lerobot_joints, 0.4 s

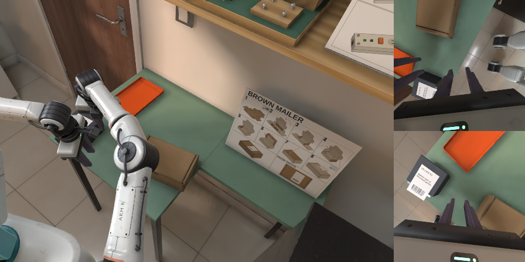R joints 112 -7 -111 50 -64 81 39, 570 46 143, 14 3 -99, 24 -97 0, 30. L joints 112 24 -97 105 -78 84 4, 432 48 143, 15 -3 -99, -96 -25 -14, 39. Torso joints 272. Base. Camera 25 -360 955, 61 8 -79, 24 -97 9
{"right_j1.pos": 111.7, "right_j2.pos": -6.5, "right_j3.pos": -110.9, "right_j4.pos": 49.9, "right_j5.pos": -63.7, "right_j6.pos": 81.2, "right_j7.pos": 38.6, "right_grip.pos": 23, "left_j1.pos": 112.3, "left_j2.pos": 23.8, "left_j3.pos": -96.6, "left_j4.pos": 105.1, "left_j5.pos": -78.0, "left_j6.pos": 84.0, "left_j7.pos": 4.3, "left_grip.pos": 31, "t1.pos": 271.7, "forward.pos": 0.0, "left.pos": 0.0, "turn_left.pos": 0.0}

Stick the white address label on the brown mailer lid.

{"right_j1.pos": 111.9, "right_j2.pos": -5.8, "right_j3.pos": -110.9, "right_j4.pos": 50.9, "right_j5.pos": -63.7, "right_j6.pos": 80.8, "right_j7.pos": 38.8, "right_grip.pos": 23, "left_j1.pos": 112.4, "left_j2.pos": 23.4, "left_j3.pos": -96.5, "left_j4.pos": 104.9, "left_j5.pos": -77.9, "left_j6.pos": 84.1, "left_j7.pos": 4.5, "left_grip.pos": 31, "t1.pos": 271.6, "forward.pos": -7.4, "left.pos": -0.4, "turn_left.pos": 2.0}
